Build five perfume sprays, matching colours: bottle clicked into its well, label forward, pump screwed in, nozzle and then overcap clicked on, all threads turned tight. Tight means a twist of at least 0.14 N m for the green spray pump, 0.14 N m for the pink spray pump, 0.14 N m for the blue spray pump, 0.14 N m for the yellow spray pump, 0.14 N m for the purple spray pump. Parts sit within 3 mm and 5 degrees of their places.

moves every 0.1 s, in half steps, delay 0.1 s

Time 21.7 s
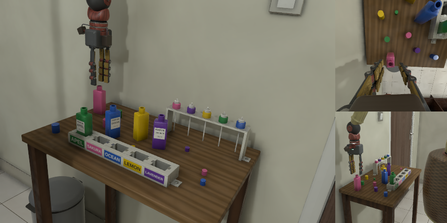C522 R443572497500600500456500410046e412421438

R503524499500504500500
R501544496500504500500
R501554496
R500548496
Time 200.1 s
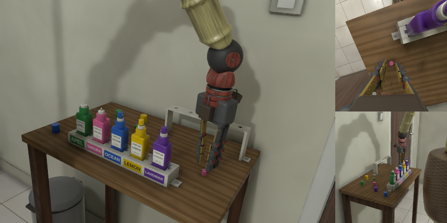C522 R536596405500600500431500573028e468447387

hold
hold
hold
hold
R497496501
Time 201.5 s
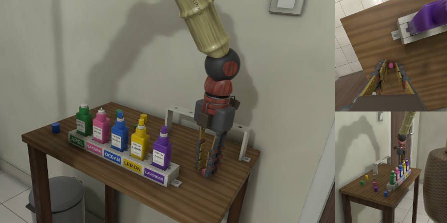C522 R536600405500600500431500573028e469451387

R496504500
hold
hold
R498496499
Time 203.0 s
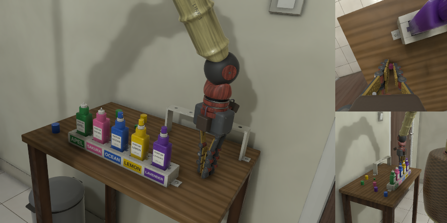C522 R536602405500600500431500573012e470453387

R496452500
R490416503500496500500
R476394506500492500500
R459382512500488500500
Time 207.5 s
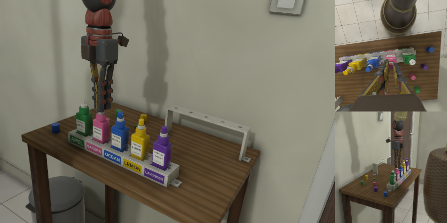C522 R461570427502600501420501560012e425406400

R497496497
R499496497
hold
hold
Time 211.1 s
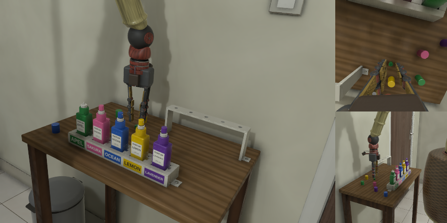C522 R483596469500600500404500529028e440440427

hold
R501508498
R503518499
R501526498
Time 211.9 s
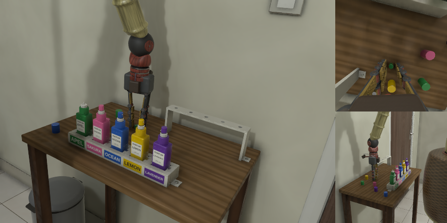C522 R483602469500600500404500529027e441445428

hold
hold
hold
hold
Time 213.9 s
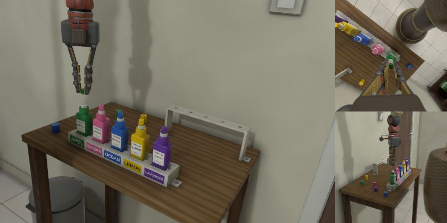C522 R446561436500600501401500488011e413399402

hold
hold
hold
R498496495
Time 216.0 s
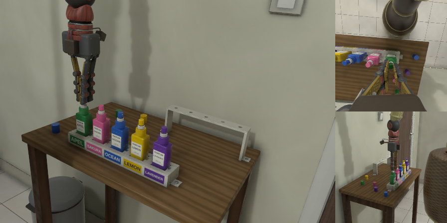C522 R446568436501600500410500544011e416404406

R496516494
R498500495
R500498496
hold
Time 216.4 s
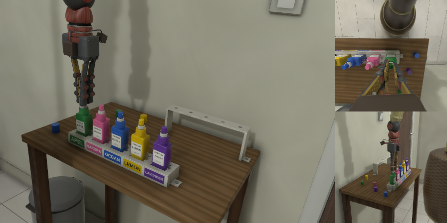C522 R446570436501600500412501548011e416405406

hold
hold
R500496496500500500516
hold
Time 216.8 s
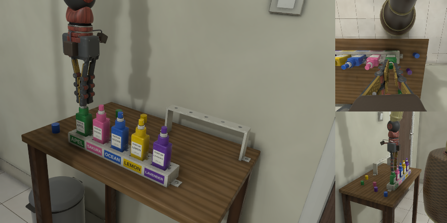C522 R446570436501600500412501548011e416405406

hold
hold
hold
R499498497
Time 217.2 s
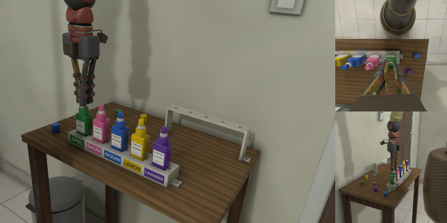C522 R446570436501600500413501548014e416405406

hold
hold
R501486498
R499468497
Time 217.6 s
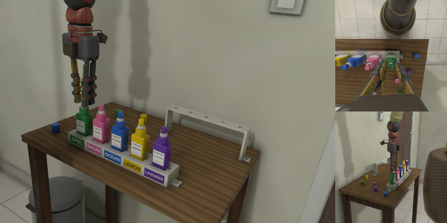C522 R446570436501600500412501548028e416405406

R488456504500494500511
R468454511499484502500
R445478525500472500500
R423518538500462500500
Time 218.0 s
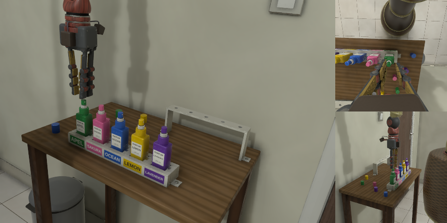C522 R443562437501600500410501544028e411400403

R412558543499458502500
R417578542501460503500
R427592531501464503500
R444600523502472501500
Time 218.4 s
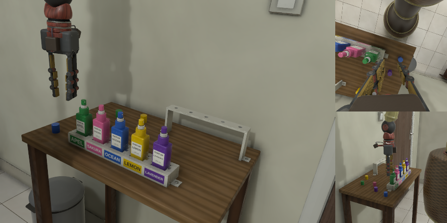C522 R426572446501600499402501517039e406406414

R463592511502482501500
R481568503
R494540498
hold
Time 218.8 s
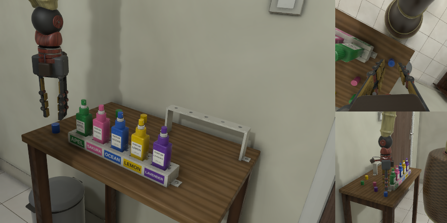C522 R418590451500600499400500503039e406420427

R499502497
hold
hold
R501498498500498500500
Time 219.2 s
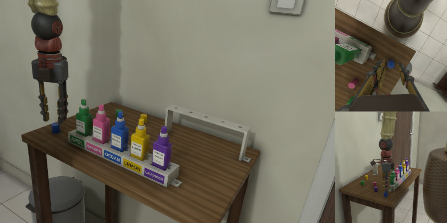C522 R418592450500600500400500503039e406422428

R501500498
R500512500
R501524503
R499532502
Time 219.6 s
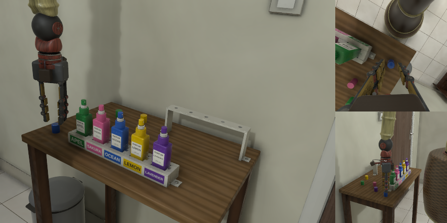C522 R418594451500600500400500502039e406423429

R500532500500500500474
R499520497
R500506496
R501498498503500499500
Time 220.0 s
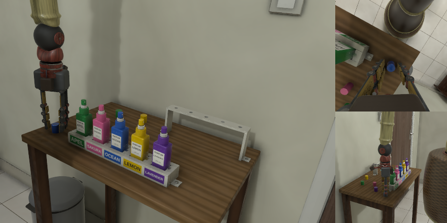C522 R418600451500600499400500502039e408429432

hold
hold
hold
hold
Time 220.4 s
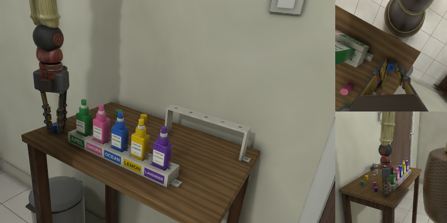C522 R418600451500600500400500502024e408429432

hold
hold
hold
R501498498
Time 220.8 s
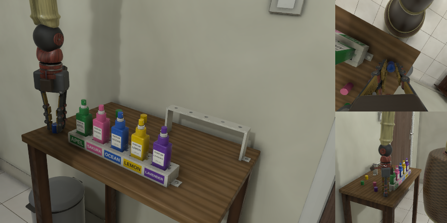C522 R418600451500600500400500502023e408429432

hold
hold
R501478498
R503450497
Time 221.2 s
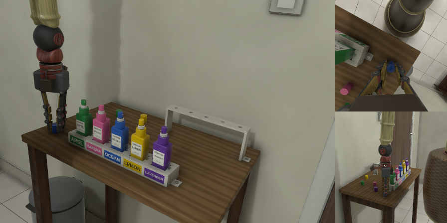C522 R418600451500600500400500502023e408429432

R509412495500494500500
R518386488500486500500
R535376477500474500500
R552382467497464501500
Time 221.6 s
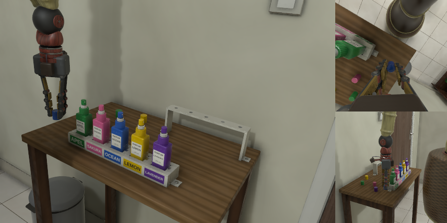C522 R420585451501600501400501498023e405416424

R573398456497448501500
R591416450497436501500
R605442441498426499500
R612460435498420499500
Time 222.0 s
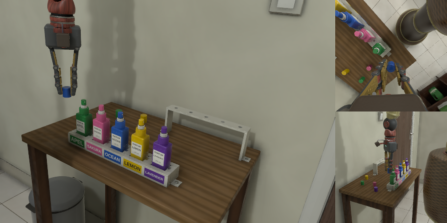C522 R434564443500600501407500464023e407400407

R615474432499416497500
R616482430499414497500
R614488429499414497500
R607488435499420497500
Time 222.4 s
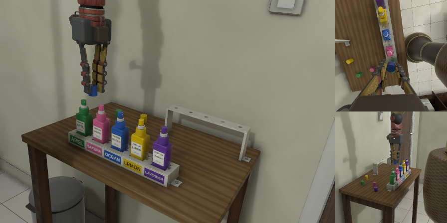C522 R457558429499600502443501418023e417398396

R583492449497440497500
R554492466497460497500
R524496482499478497500
hold
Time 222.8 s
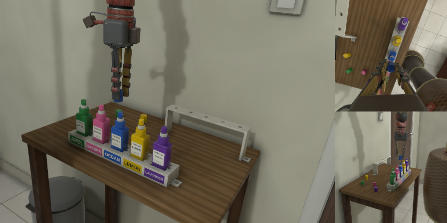C522 R475556419500600501483501401023e425399390

R499498497
hold
R500500500
R501512498
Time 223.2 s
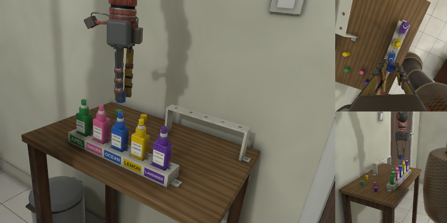C522 R476556418500600501487501401023e426399390

R500524496
R498536495
R499542497500502500500
R498536499500510500500
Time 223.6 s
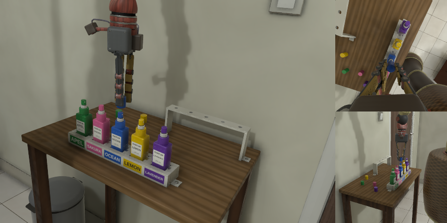C522 R476561418500600501487501401023e429403391

R498528499500520500500
R497518497500534500500
R495514496500544500500
R497508497501546498500
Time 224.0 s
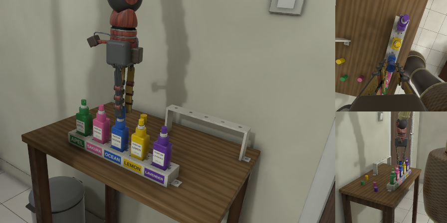C522 R476568418500600500473500404023e432407393

R499510497501540498500
R497510497500524500500
R495512496
R493518495
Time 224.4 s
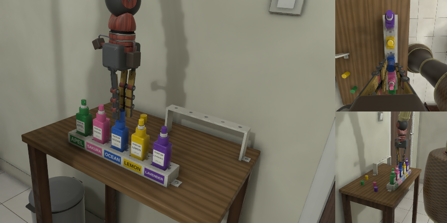C522 R476570418500600501448501414023e433408394

R494520493
R495514496
R498506495497500501500
hold
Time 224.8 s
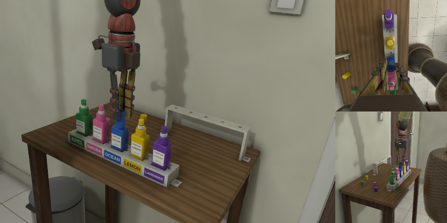C522 R476570418501600501448501415023e433409394

R498504495
hold
hold
R499500497
R501496498
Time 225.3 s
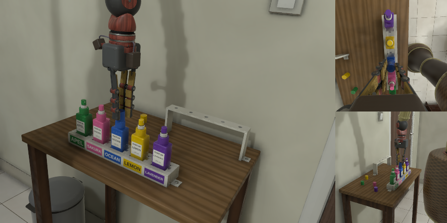C522 R476570418500600500447500415023e433409394

R501494498
R503492499
hold
hold
R501494498
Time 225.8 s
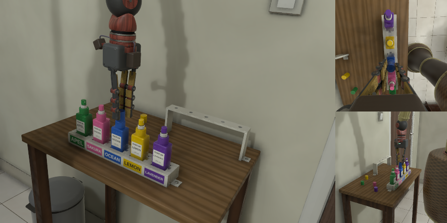C522 R476570418500600500447500415023e433409394

R501496498501500498516
hold
hold
hold
R499498497
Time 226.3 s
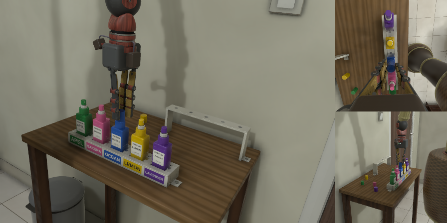C522 R476570418501600500447500415028e433408394

hold
R496494499
R498478499
R500460500
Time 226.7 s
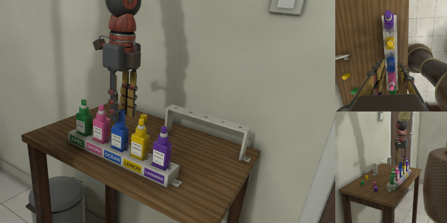C522 R476570418501600500447500415039e433408394

R502434507
R502422518
R506450545
R511496571
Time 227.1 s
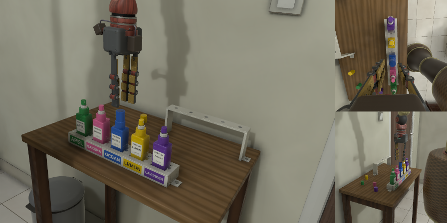C522 R476558419501600500447501415039e427401391

R515536592
R521550605
R517554604502500501500
R515554603
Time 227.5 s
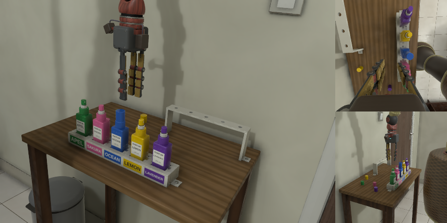C522 R480563437500600499447500415039e431408403

R514552600
R516552601
R517554604
R517556604
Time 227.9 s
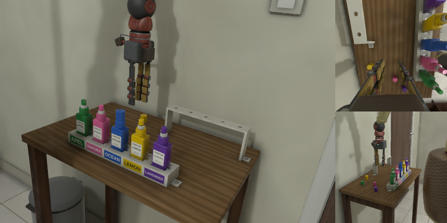C522 R484574459500600499447499415039e435422417

R517556597
R516556586
R510550556
R505540526
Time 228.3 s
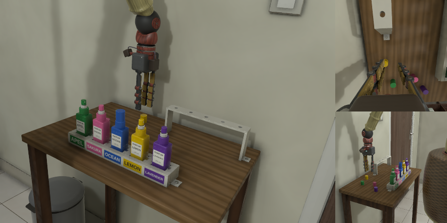C522 R487587480500600499447499415039e438439430

R502520505
R501504498
hold
hold
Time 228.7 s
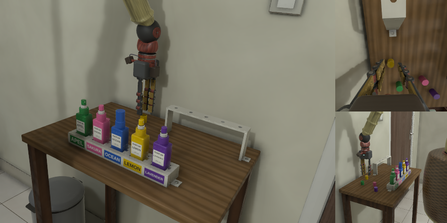C522 R488592484500600500447500415039e439445432

R500512500
R500526500
R499534497
R501528498500500500474
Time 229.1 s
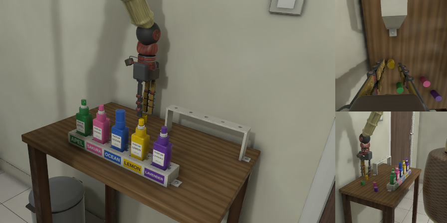C522 R488595484500600500447500415039e440448433

R499518497
hold
R499496497
hold
